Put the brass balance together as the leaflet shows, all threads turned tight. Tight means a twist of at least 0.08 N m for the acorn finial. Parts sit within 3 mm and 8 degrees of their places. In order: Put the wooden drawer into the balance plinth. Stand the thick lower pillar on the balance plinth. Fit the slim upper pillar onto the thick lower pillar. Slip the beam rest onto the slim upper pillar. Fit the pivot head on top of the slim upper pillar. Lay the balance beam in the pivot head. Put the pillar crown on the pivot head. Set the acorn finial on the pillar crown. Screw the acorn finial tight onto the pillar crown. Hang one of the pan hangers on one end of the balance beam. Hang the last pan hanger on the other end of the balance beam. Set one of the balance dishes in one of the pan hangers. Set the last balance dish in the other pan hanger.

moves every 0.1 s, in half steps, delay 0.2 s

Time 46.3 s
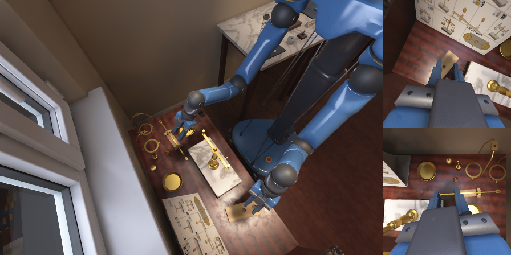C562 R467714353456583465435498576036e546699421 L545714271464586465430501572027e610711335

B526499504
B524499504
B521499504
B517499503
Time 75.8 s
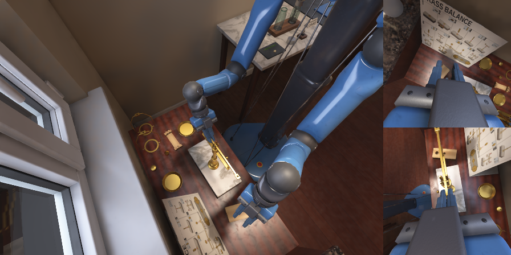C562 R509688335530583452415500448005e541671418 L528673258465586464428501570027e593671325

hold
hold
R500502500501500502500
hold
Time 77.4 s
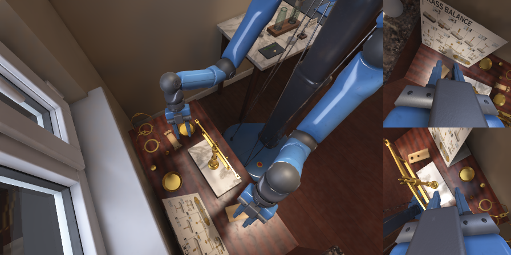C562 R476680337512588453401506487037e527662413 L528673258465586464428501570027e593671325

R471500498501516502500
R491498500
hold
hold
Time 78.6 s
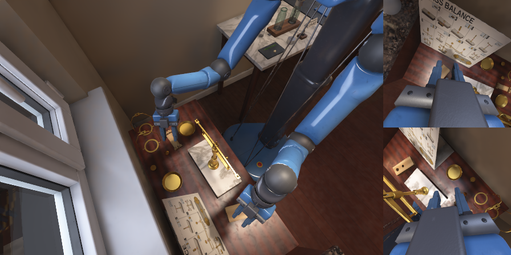C562 R465685336503589454400506506037e521661410 L528678258465586464428501570027e593676325

R500548500e501542502 L500548500e503542503
R503540501e500540500 L500540500e500540500
R503536501e499538498 L501536502e499540498
R500538500e499538498 L501538502e500540500
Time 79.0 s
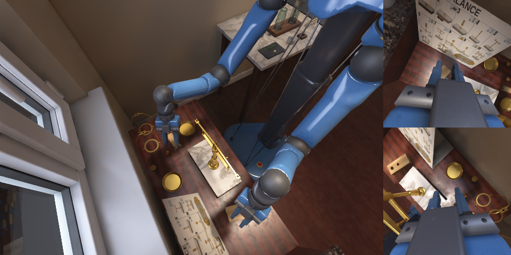C562 R464696336503589454400506506037e521670411 L528690258465586464428501570027e593685326

R500540500e499538498 L500540500e500540500
R500538500e500538500 L500538500e499540498
R500540500e500540500 L502538499e500540500
R501538502e499538498 L502538499e500540500
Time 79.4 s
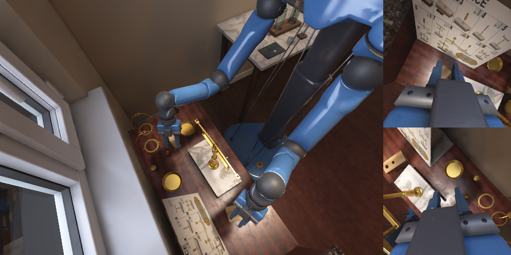C562 R465704336503589454400506506037e521679411 L528697258465586464428501570027e593694326

R501536502e499538498 L500536500e499538498
R500538500e499538498 L500538500e500540500
R500538500e499538498 L501540502e500540500
R500538500e499538498 L501538502e500540500
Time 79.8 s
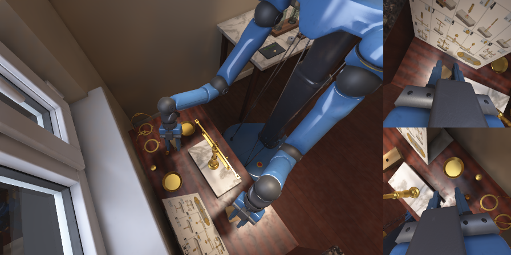C562 R465714336503589454400506506037e521687411 L528707258465586464428501570027e593703326

R500540500e500540500 L500538500e500540500
R501538502e500540500 L500538500e499540498
R501540502e500540500 L500540500e500540500
R500538500e499538498 L500536500e500538500
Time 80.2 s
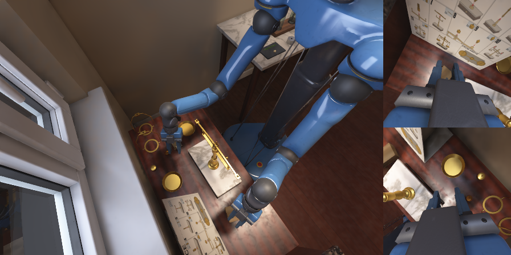C562 R464722336503589454400506506037e521696411 L528715258465586464428501570027e593712326

R500538500e499538498 L500538500e500538500
R502538499e499538498 L500538500e500540500
R503538501e499540498 L501538502e500540500
R501538502e500540500 L501538502e500540500
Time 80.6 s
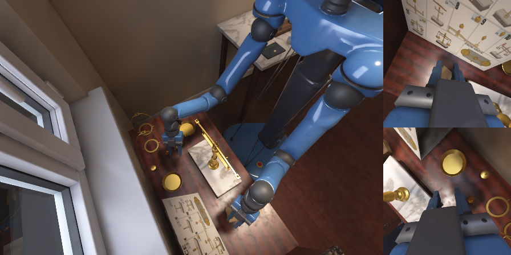C562 R464731336503589454400506506037e521705411 L528725258465586464428501570027e593720326

R500538500e497538499 L500538500e500540500
R500538500e499538498 L500540500e500540500
R500540500e499538498 L500540500e500540500
R500540500e500538500 L502538499e500540500
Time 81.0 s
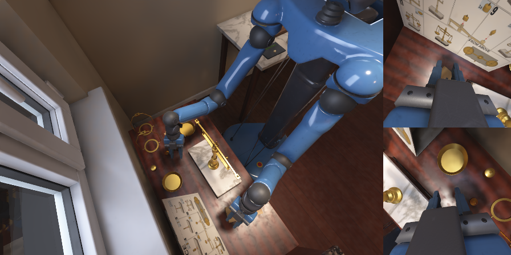C562 R465739336503589454400506506037e521714411 L528732258465586464428501570027e593729326

R500534500e497538499 L502534499e499538498
R501526502e497536497 L500526500e496536495
R501516502e497526497 L501518502e496526495
R500508500e497512499 L501508502e497512499
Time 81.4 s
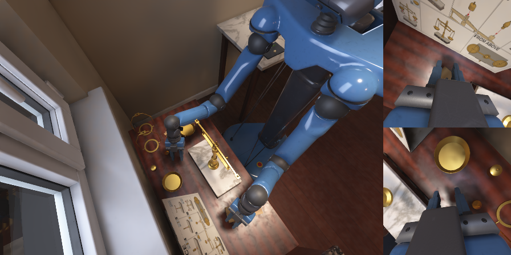C562 R465748336503589454400506506037e521723411 L528742258465586464428501570027e593738325

hold
hold
hold
hold
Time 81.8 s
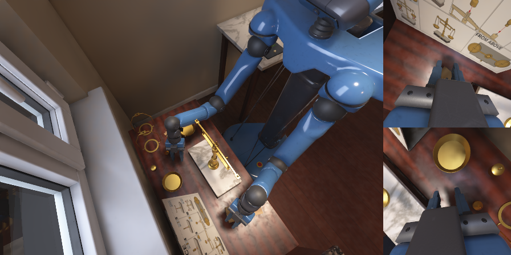C562 R464750336503589454400506506037e521726410 L528743258465586464428501570027e593741325

R481502498501510502512
R457500493502524504500
R430498490499542507500
R406498488496556511500
R398500489492562512500
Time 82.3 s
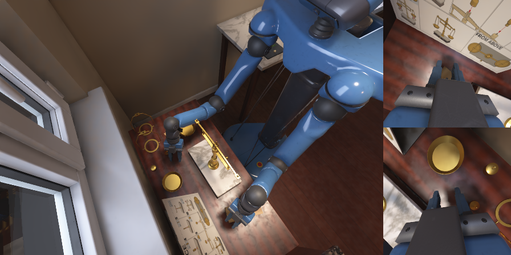C562 R460750335498589454401505514044e520725410 L528743258465586464428501570027e593741325

R401498490490560511500
R424498493491546509500
R452496496492530506500 L500500500
R478498499495514504500
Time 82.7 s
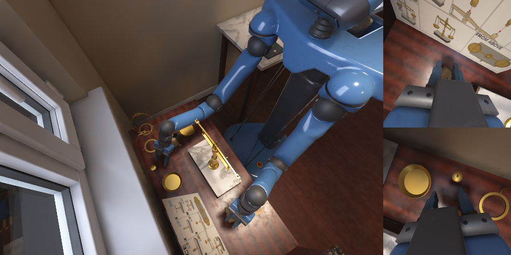C562 R442750333475586456414500550049e516719407 L528743258465586464428501570027e593741325

R494500501
hold
hold
R496510495498500501500
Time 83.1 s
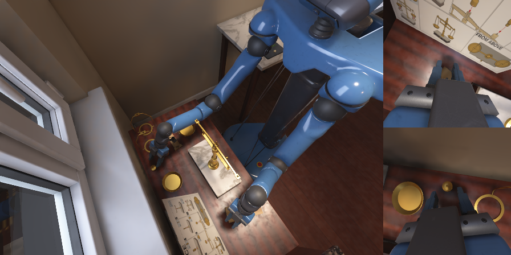C562 R432750332464583458425500566049e515717406 L528743258465586464428501570027e593741325

R491524489
R487532486
R487534486
R488532488
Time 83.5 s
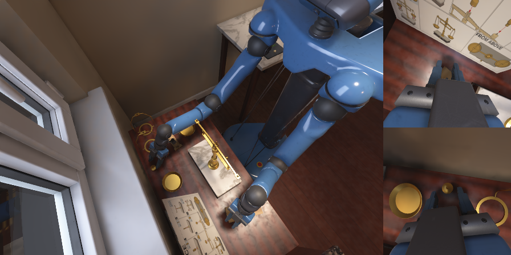C562 R431753331463583458425500566049e514717405 L528743258465586464428501570027e593741325

R491528489
R494520492
R496516495
R497508497
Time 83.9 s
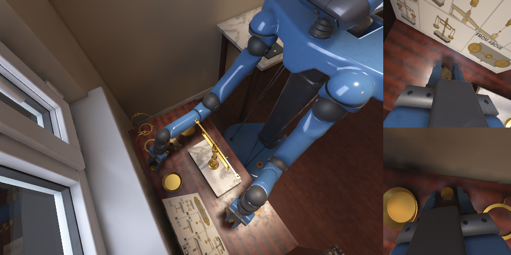C562 R428760328463583458425500566049e512712403 L528743258465586464428501570027e593741325

hold
hold
R501500502500502500460
R501500502500502500460
R502500499500500500460
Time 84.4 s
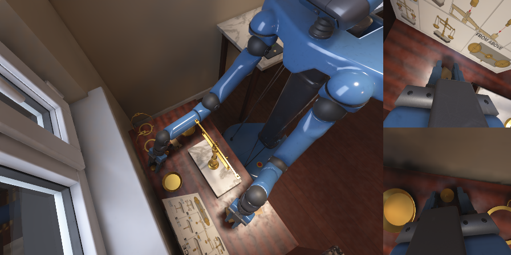C562 R428762327463583458425500566049e512711403 L528743258465586464428501570027e593741325

hold
R500498500
R500498500500500500462
hold
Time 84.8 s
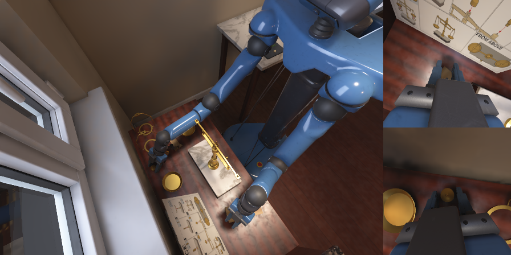C562 R428762327463583458425500566038e512711403 L528743258465586464428501570027e593741325

hold
R500496500
R500480500
R503464501500498500500
R516454506500494500500
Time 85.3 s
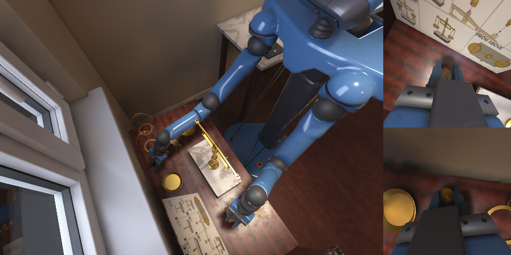C562 R428762327463583458425500566032e512711403 L528743258465586464428501570027e593741325

R530452513500490500500
R550462519500484500500
R565474521500480500500
R556484516500486500500
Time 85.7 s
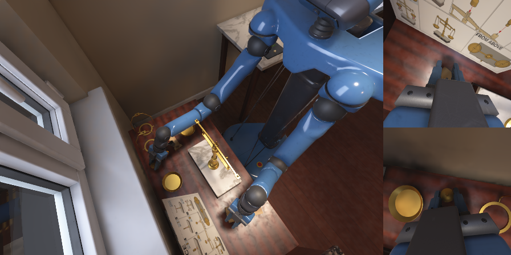C562 R431753329465583456422500563032e514715404 L528744258465586464428501570027e593741325

R539490509500492500500
R521496503
hold
hold
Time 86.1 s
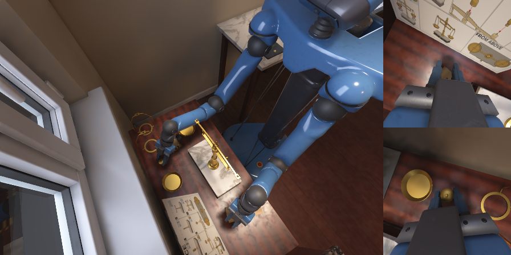C562 R442749332469583453417500555032e520724408 L528743258465586464428501570027e593741325

R500498500
R500494500 L500494500
R500486500e498488501 L500486500e500488500
R501478502e500476500 L500478500e501478502
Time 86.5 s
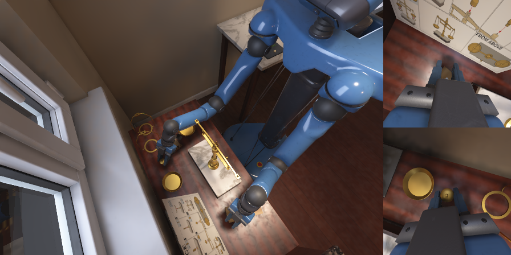C562 R443748332469583453416500554032e520724409 L528743258465587464428501570027e593741325

R501470502e501468502 L501470502e503470501
R501464502e500464500 L503464501e501464502
R500454500e498458501 L503456501e499458498
R500448500e497456499 L500450500e497456497
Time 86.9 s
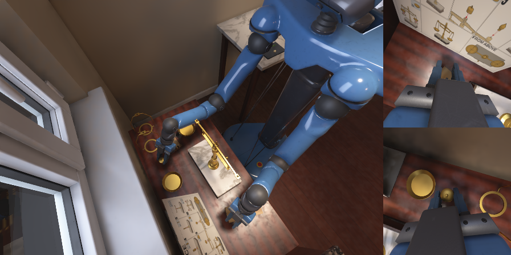C562 R443743332469583453416500554032e520720409 L528738258465586464428501570027e593737325

R502448499e497456499 L500448500e496456495
R503454501e500458500 L500454500e497458499
R501460502e500460500 L500460500e500460500
R500460500e498460501 L501460502e500460500
